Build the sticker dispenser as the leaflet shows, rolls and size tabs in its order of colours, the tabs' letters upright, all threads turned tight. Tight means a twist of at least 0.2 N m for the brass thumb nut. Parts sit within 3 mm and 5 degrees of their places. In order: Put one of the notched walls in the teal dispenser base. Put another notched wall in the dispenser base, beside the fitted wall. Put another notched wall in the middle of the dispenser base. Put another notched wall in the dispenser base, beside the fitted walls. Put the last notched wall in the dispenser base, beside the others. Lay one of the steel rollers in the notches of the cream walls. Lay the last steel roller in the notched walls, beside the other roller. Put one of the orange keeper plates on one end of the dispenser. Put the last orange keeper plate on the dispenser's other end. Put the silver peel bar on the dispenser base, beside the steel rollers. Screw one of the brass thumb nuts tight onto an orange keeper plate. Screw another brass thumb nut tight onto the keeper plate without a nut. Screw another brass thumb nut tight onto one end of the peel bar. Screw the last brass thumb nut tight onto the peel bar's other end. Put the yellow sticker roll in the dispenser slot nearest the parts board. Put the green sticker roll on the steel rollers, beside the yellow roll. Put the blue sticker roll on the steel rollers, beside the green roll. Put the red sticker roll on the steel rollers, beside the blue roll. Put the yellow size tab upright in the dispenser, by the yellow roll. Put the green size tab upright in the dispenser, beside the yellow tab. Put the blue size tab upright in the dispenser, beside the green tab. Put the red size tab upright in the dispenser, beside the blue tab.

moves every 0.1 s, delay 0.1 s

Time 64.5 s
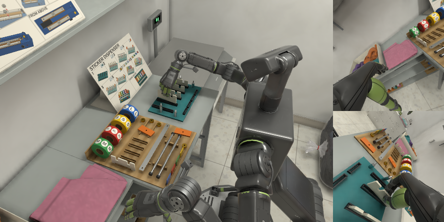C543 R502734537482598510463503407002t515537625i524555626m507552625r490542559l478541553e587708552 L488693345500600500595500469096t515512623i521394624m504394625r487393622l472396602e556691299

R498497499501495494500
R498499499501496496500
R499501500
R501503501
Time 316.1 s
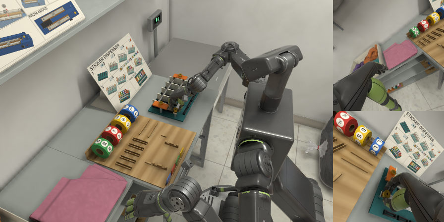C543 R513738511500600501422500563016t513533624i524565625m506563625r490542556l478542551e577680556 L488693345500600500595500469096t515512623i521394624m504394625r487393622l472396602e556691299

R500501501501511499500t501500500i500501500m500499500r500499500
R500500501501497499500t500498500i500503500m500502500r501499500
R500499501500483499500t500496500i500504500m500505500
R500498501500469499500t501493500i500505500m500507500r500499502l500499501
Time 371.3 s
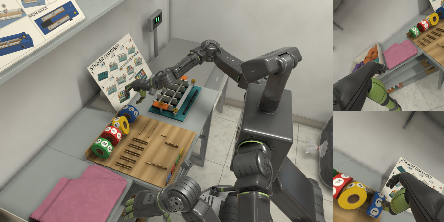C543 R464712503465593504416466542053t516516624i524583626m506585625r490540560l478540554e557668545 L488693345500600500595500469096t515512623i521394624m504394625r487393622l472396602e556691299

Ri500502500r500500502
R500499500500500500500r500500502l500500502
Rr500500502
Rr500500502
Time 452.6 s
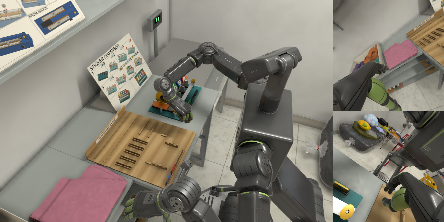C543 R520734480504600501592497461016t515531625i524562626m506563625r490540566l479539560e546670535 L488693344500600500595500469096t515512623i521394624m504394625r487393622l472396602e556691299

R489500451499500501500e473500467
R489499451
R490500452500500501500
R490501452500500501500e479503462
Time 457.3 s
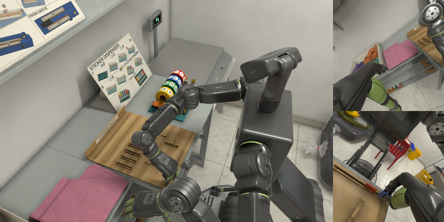C543 R503734411500600503592501462001t515538624i524553626m506555625r490541561l479540555e524681474 L488693344500600500595500469096t515512623i521394624m504394625r487393622l472396602e556691299

R509470529
R513485545500500499500
R514494552e506497553
R514498554e509498552
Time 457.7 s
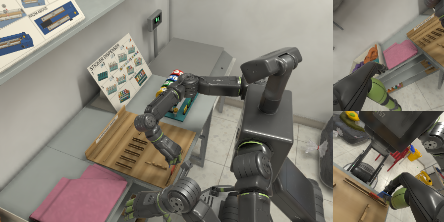C543 R508726428500600503592501462001t515538624i524553626m506555625r490541560l479540555e525677494 L488693345500600500595500469096t515512623i521394624m504394625r487393622l472396602e556691299

R514499553e513501550
R515500553e516502548
R515500553e519501546
R514500553500501499500e522502544
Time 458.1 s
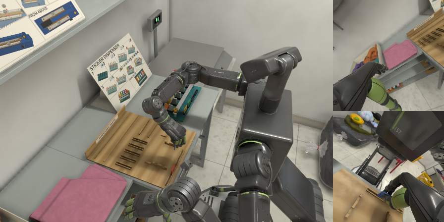C543 R514725452500600503592501462001t515538624i524553626m506555625r490541560l479540555e532677516 L488693345500600500595500469096t515512623i521394624m504394625r487393622l472396602e556691299

R514500553e525501542
R514500553e527500539
R514500553e529500536
R514500552e531499533
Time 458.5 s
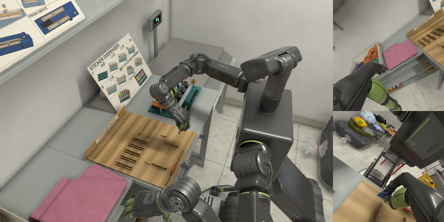C543 R520726475501600502592500461001t515538624i524553626m506555625r490541560l479540555e545678534 L488693345500600500595500469096t515512623i521394624m504394625r487393622l472396602e556691299

R514499553e532500531
R514499554500500500500e534499528
R514500553e534498525
R513500553e533491521
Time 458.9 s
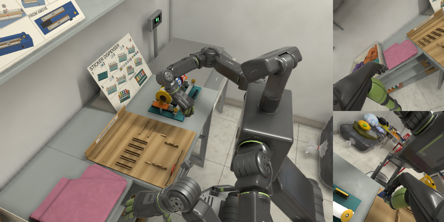C543 R527725498501600501592499461001t515538624i524553626m506555625r490541560l479540555e560677548 L488693345500600500595500469096t515512623i521394624m504394625r487393622l472396602e556691299

R513499552e533484518
R513499553e532484515
R514499553e530486512
R513499553501501500500e528491510
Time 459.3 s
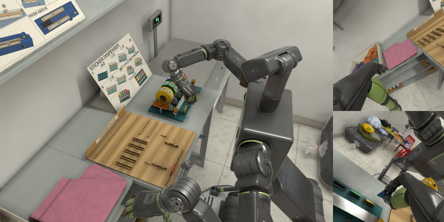C543 R532725519502600501592499461001t515538624i524553626m506555625r490541560l479540555e575671554 L488693345500600500595500469096t515512623i521394624m504394625r487393622l472396602e556691299

R513500553e526493508
R513502551e522496506
R510513541
R506525528
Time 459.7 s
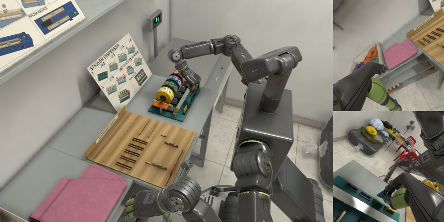C543 R538726541502600501591498460001t515538624i523553626m506555625r490541560l479540555e585670557 L488693345500600500595500469096t515512623i521394624m504394625r487393622l472396602e556691299

R502528514
R500523504
R500512500
hold
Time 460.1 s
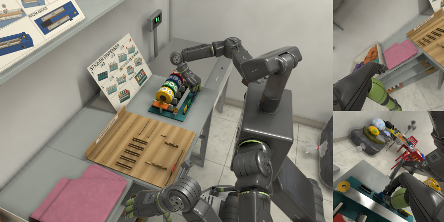C543 R539737546503600501592498460001t515538624i523553626m506555625r490541560l479540555e584673558 L488692345500600500595500469096t515512623i521394624m504394625r487393622l472396602e556691299

hold
hold
hold
hold
R499500499
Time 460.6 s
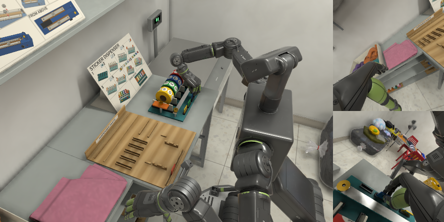C543 R539737546502600501592498460001t515538624i523553626m506555625r490541560l479540555e584673558 L488693345500600500595500469096t515512623i521394624m504394625r487393622l472396602e556691299

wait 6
R500499500
hold
R500499500499501499500
R500500500498503498500
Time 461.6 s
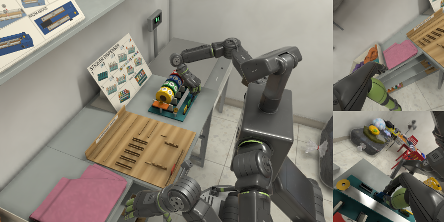C543 R539737546503600501591498460001t515538624i523553626m506555625r490541560l479540555e584674558 L488693345500600500595500469096t515512623i521394624m504394625r487393622l472396602e556691299

R500500501497504496500
R501500501497504496500
R501501501498503497500
R500503500499502498500
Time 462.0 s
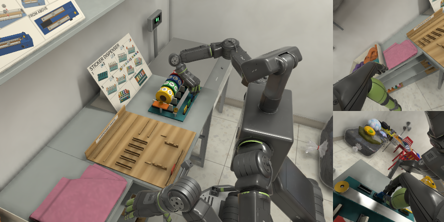C543 R539738546508600497589491454001t515538624i523553626m506555625r490541560l479540555e582674557 L488693345500600500595500469096t515512623i521394624m504394625r487393622l472396602e556691299

R500505500
R500506500
R501506500
R501506500
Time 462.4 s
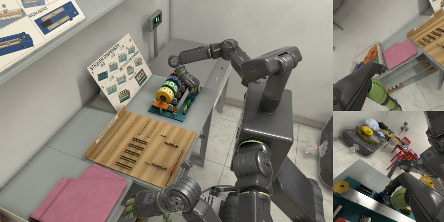C543 R539740546509600496588490454001t515538624i523553626m506555625r490541560l479540555e581676557 L488693345500600500595500469096t515512623i521394624m504394625r487393622l472396602e556691299

R500504500
hold
hold
Rt500504499i500497499
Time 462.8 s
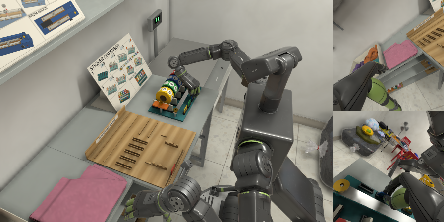C543 R539741546509600497588490454001t515538624i524553626m506555625r490541560l479540555e581676557 L488693345500600500595500469096t515512623i521394624m504394625r487393622l472396602e556691299

Rt500501500i500499500m500499500
Rt500499500i500501500m500501500
Rt500497500i500503500m500503500
Rt500495500i500506500m500505500
Rt500494500i500508500m500505500r500500502l500500502
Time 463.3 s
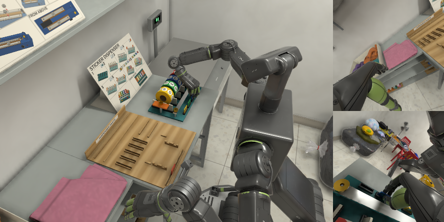C543 R539742546509600496588490454005t515536624i524555626m506557625r490541560l479540555e581676557 L488693345500600500595500469096t515512623i521394624m504394625r487393622l472396602e556691299

Rt500497500r500499503
Ri500503499
R500498500t500498500m500502500r500500502l500500502
R500489500t500497501r500500502e501494500
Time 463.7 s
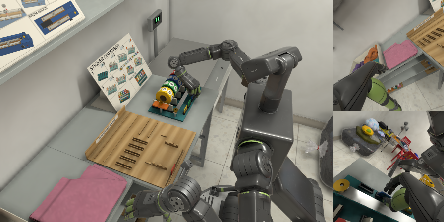C543 R539742546509600497588490454013t515533624i524562625m506561625r490540563l478540557e581676557 L488692345500600500595500469096t515512623i521394624m504394625r487393622l472396602e556691299

R500479497r500500502l500500502e502489500
R497477482t500499500r500500502
R493481466500499500500
R490489455501499501500l500499501
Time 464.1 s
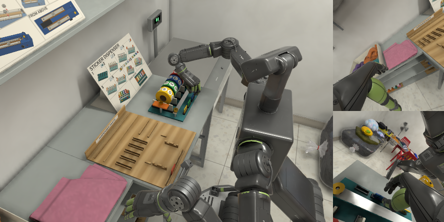C543 R538734541509600497588491454016t515531624i524562625m506562625r490540566l478540559e580672556 L488692345500600500595500469096t515512623i521394624m504394625r487393622l472396602e556691299

R489497451501499501500e481496493
R488500449e477496491
R488501449l501500500e474499489
R489501450499499501500e473498487
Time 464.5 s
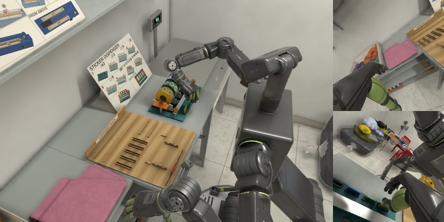C543 R532732519507600499589493455016t515531624i524562625m506562625r490540566l478539560e570671552 L488692345500600500595500469096t515512623i521394624m504394625r487393622l472396602e556691299

R489501450
R489501449500499501500
R489501450
R488501451500499501500e468499476
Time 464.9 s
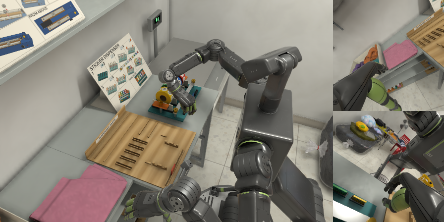C543 R527733496506600500590494457016t515531624i524562625m506562625r490540566l479539559e556671544 L488693345500600500595500469096t515512623i521394624m504394625r487393622l472396602e556691299

R489501451e468499473
R489501451500500502500e470499471
R489501450500499502500e471502469
R489500450e472502466
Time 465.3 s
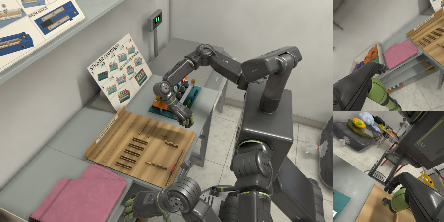C543 R521734474504600501591497458016t515531624i524562625m506562625r490540566l479539559e542671531 L488693345500600500595500469096t515512623i521394624m504394625r487393622l472396602e556691299

R489500451e473501462
R489501451500499501500e476503461
R489501450e478502458
R489501451500499502500e481503457
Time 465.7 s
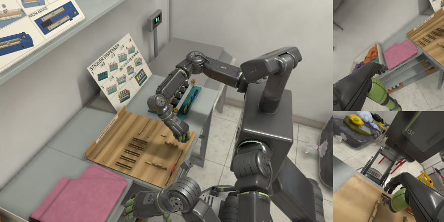C543 R515735449503600502591498459016t515531624i524562625m506562625r490540566l479539559e531672513 L488693345500600500595500469096t515512623i521394624m504394625r487393622l472396602e556691299

R489500451e483504454
R489500451500499501500e486508452
R490502454500499501500e489519454
R493507468e495525468
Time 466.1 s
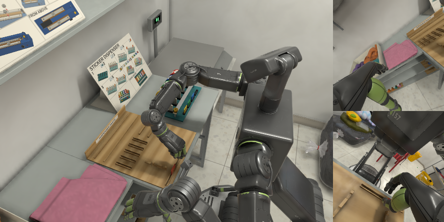C543 R509735429502600503592500461016t515531624i524562625m506562625r490540566l479539559e524677493 L488693344500600500595500469096t515512623i521394624m504394625r487393622l472396602e556691299

R497511484e498522482
R499509495e500516492
R500503499e500511495
hold
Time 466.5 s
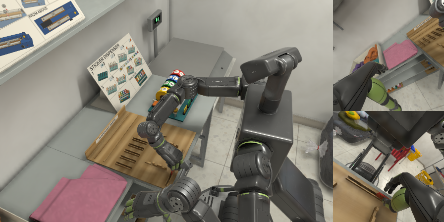C543 R508739422501600503592500461016t515531624i524562625m506563625r490540566l479539559e524684488 L488693345500600500595500469096t515512623i521394624m504394625r487393622l472396602e556690299

R501499501500500501500
R501500501
hold
hold
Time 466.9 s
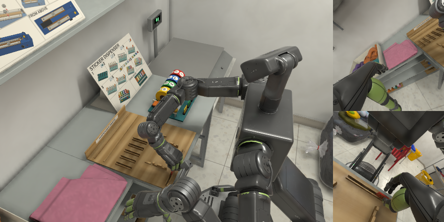C543 R508739422500600503592501461016t515531624i524562625m506563625r490540566l479539559e524684488 L488693345500600500595500469096t515512623i521394624m504394625r487393622l472396602e556691299

hold
hold
R502499501
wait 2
R501503501500499500500
R501508501500498500500
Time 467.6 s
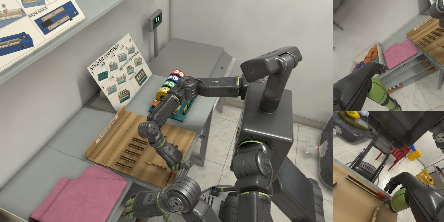C543 R508740422500600503592501461016t515531624i524562625m506563625r490540566l479539559e524685488 L488693345500600500595500469096t515512623i521394624m504394625r487393622l472396602e556690299

R501509501
R501507501
R501504501
hold
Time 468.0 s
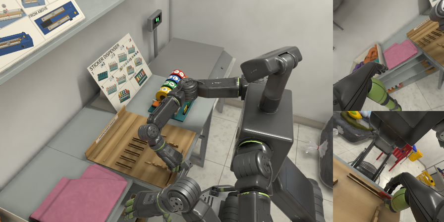C543 R508744422500600503593501463016t515531624i524562625m506563625r490540566l479539559e524687488 L488693345500600500595500469096t515512623i521394624m504394625r487393622l472396602e556690299

hold
Rt500504500i500496500m500495500
hold
Rt500504500i500496500m500495500
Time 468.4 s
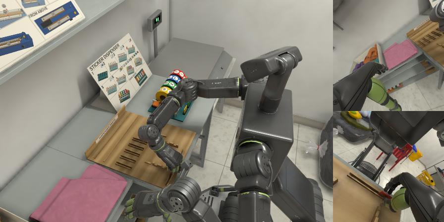C543 R508744422500600503593501463009t515534624i524559625m506558625r490540566l479539559e524687488 L488693345500600500595500469096t515512623i521394624m504394625r487393622l472396602e556690299

Rt500504500i500496500m500495500
Ri500496500m500495500
Rt500504500i500496500m500495500
Rt500504500i500495500m500496500
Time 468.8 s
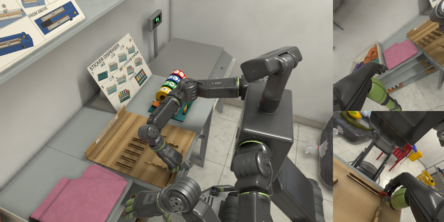C543 R508744422500600503593501463002t515537624i524555625m506554626r490540566l479539559e524687488 L488693345500600500595500469096t515512623i521394624m504394625r487393622l472396602e556690299

Rt500501500i500499500m500499499
Rt500505498i499499499m500498498r500500498l500500499
Rr500500497l500500497
Rt500507498i499497499m500496499
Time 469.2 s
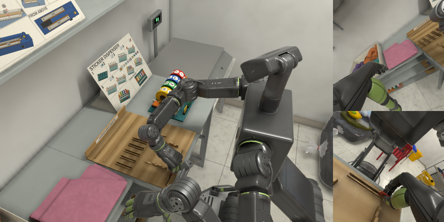C543 R508744422500600503593501463001t515538624i524554625m506553625r490540564l479539558e524687488 L488693345500600500595500469096t515512623i521394624m504394625r487393622l472396602e556690299

Rt500505499r500500497l500500497
R501498501
R501488501
R502478505r500501498l500501499
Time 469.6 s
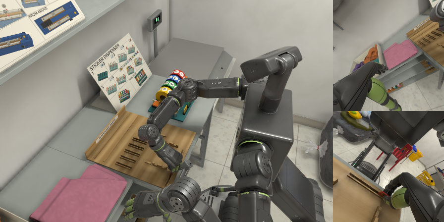C543 R508740423501600503593500462001t515537625i524554625m507553626r490540562l479539555e524686488 L488693345500600500595500469096t515512623i521394624m504394625r487393622l472396602e556691299

R506474519
R510475534e504484534
R512483544e509488543
R514492549e513497545
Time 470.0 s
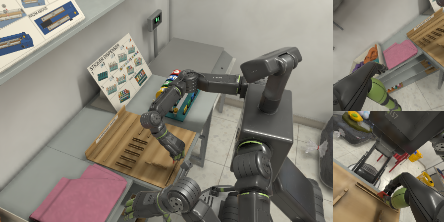C543 R512732435500600502593501462001t515537625i524554625m507553626r490541560l478540555e527680502 L488693345500600500595500469096t515512623i521394624m504394625r487393622l472396602e556691299

R514495551e517498546
R514496551e519498543
R513495550e521497540
R513495550e525498540
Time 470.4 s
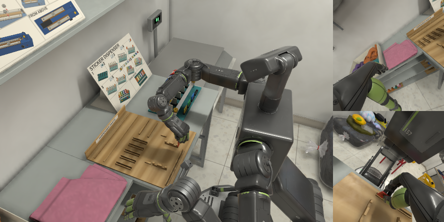C543 R518730458500600502593500462001t515537625i524554625m507553626r490541560l478540555e536679523 L488693345500600500595500469096t515512623i521394624m504394625r487393622l472396602e556691299

R514495550500501499500e527496538
R514495551
R514495551
R513495550500500500500
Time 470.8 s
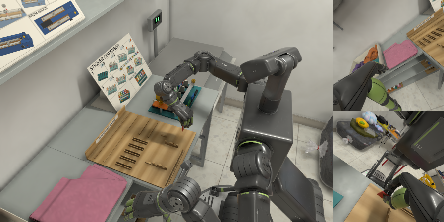C543 R524728480501600501592499461001t515537625i524554625m507553626r490541560l478540555e549679539 L488693345500600500595500469096t515512623i521394624m504394625r487393622l472396602e556691299

R513496550e533496527
R513496551e533494523
R513495551e533495521
R514496550e533490518
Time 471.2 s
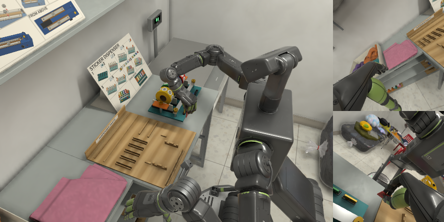C543 R530726502501600501592499461001t515537625i524554625m507553626r490541560l478540555e564677550 L488693345500600500595500469096t515512623i521394624m504394625r487393622l472396602e556691299

R514495551e533488516
R513495550t501506498i500498499e532488513
R512496550e527486509
R512496550501501500500e526484507
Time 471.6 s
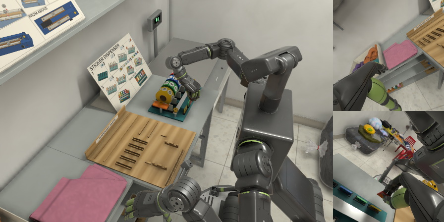C543 R536725524502600500592498461001t516538624i524554625m507553626r490541560l478540555e578671556 L488693345500600500595500469096t515512623i521394624m504394625r487393622l472396602e556691299

R513495550e525488506
R513496550e522488504
R512499550e517487502
R511504548e511490501
